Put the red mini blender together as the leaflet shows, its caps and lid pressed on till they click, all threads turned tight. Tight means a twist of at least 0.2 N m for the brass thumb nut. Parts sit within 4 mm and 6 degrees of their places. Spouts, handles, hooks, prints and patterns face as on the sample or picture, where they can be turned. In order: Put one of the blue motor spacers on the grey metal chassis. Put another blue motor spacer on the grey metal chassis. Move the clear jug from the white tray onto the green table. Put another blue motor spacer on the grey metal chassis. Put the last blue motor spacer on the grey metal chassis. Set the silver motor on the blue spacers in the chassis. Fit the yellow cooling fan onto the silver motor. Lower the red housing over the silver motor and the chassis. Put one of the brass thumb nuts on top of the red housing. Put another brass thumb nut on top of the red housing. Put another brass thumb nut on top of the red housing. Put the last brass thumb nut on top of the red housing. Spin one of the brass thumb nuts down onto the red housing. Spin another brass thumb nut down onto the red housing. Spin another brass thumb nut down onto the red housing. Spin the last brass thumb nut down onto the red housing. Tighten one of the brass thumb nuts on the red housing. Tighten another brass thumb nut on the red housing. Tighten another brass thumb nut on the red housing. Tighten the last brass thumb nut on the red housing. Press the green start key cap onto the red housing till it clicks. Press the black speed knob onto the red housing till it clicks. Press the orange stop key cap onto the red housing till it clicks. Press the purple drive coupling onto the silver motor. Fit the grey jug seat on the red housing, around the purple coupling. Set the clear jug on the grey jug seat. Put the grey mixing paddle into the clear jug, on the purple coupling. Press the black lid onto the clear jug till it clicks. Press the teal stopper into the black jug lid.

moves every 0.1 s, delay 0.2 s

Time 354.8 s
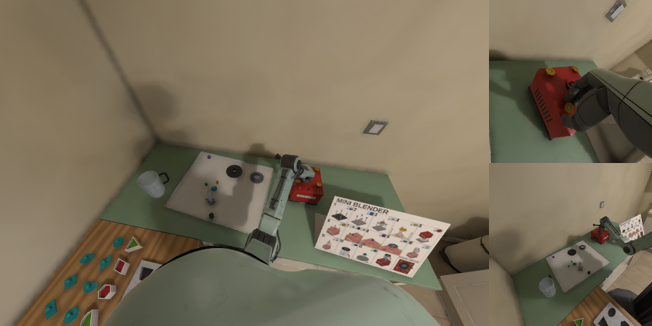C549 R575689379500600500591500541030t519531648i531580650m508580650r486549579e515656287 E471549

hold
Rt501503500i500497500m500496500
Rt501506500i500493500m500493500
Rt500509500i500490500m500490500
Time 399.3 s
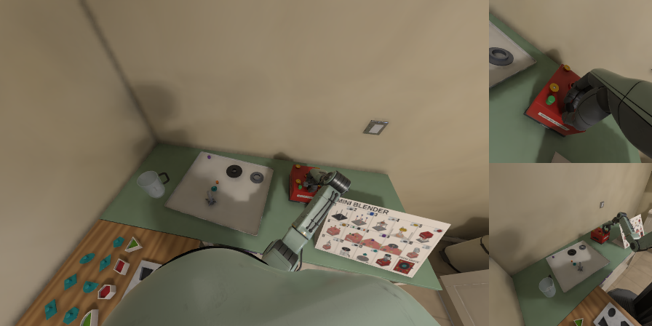C549 R587686367500600501518499598019t519537648i531575650m508575650r486552568e530656278 E471549

hold
hold
R500502500t502511497
R500504500
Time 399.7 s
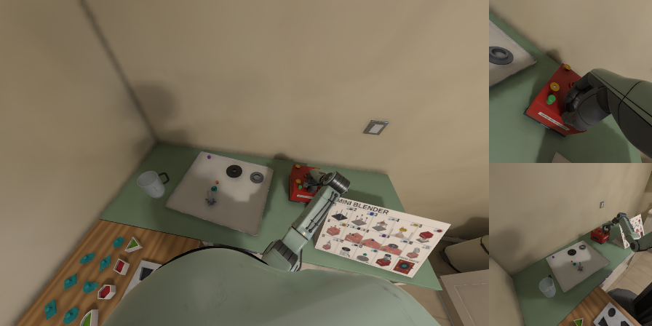C549 R587687367500600501518499598019t519537648i531575650m508575650r486552568e530656277 E471549

hold
hold
R499500500
hold
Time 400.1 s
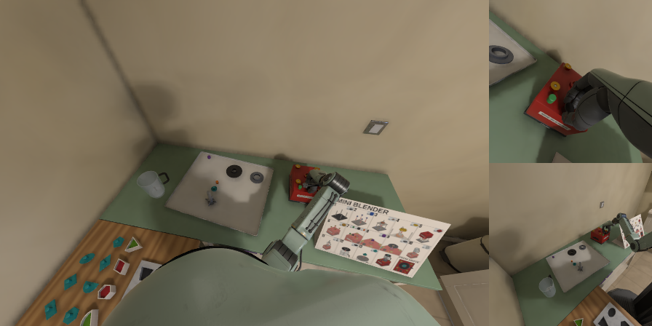C549 R587688367500600501518499598019t519537648i531575650m508575650r486552568e529656277 E471549

Rt502509498i499495499m500495498
Rt501503499i500498499m500498499
Rt500499500i500501500m500501500
hold
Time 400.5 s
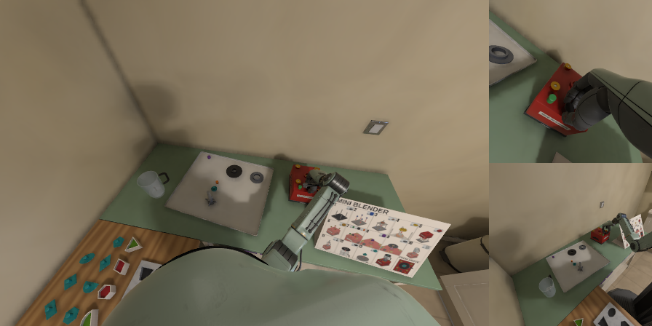C549 R587688367500600501518499598019t520536648i531575650m508575650r486552568e529656277 E471549

Ri500501500m500501500
Rt500499500i500501500m500501500
Rt500497500i500503500m500503500
Rm500503500
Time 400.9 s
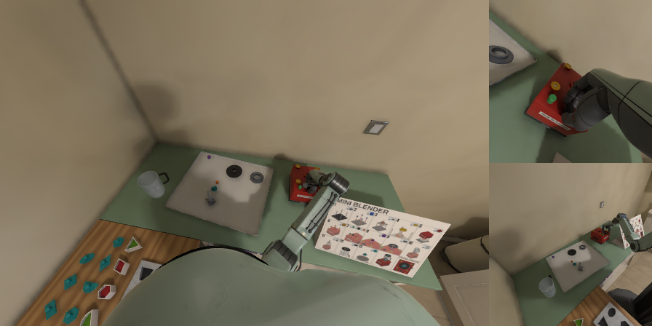C549 R587688367500600501518499598023t519535648i531577650m508577650r486552568e529656277 E471549

Rr500500501
Ri500502500m500502500r500498505
Rr500497508
R500496499502500500500r500497508
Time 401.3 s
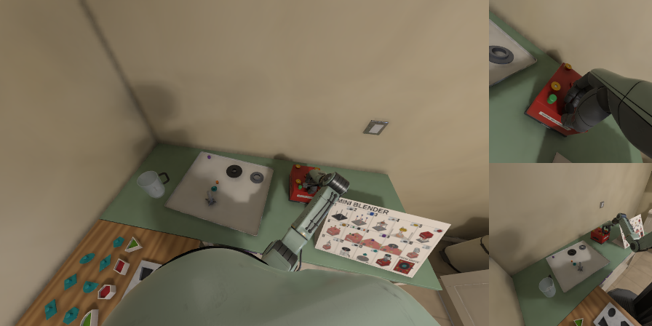C549 R587688367500600501518499598028t519532648i531579650m508579650r486552568e529656277 E471549

R500491498505500499500r500499506
R500490498505500498500r500500504
R499491498505500499500
hold
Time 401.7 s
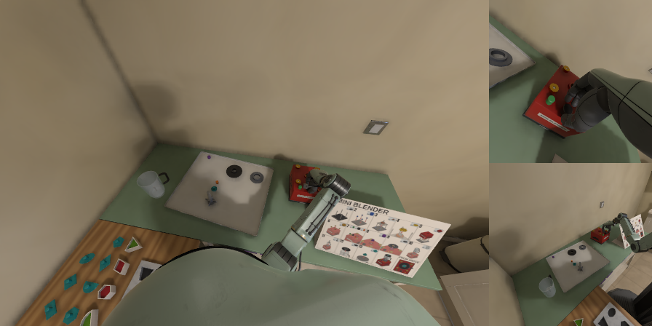C549 R587685367501600505518495598029t519532648i531580650m508580650r486549578e529657276 E471549

R500499500
hold
hold
Ri500498500m500498500
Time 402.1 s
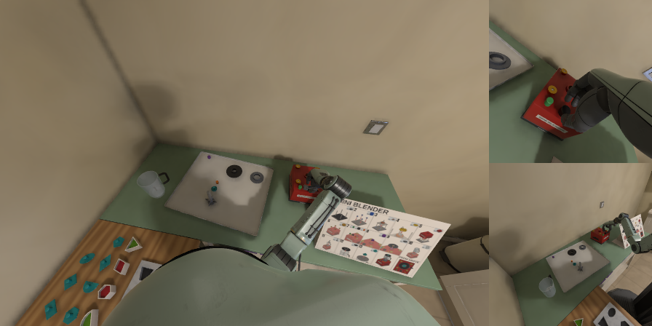C549 R587683367502600509518491598029t519532648i531580650m508581650r486549579e528657274 E471549

Rt500504501i500494500m500495500
Rm500495500
Rt500505500i500494500m500495500
Rt500506500i500494500m500495500
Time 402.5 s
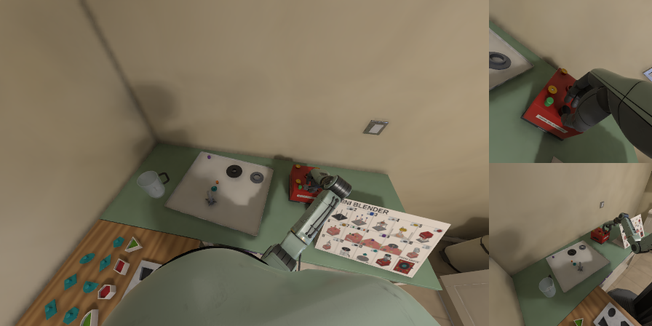C549 R587683367501600509518491598024t519534649i531577650m508577650r486549579e528657274 E471549

Rt500506500i500494500m500495500
Rt500505500i500494500m500495500
Rt500506500i500494500m500495500
Rt500506500i499494500m500495500
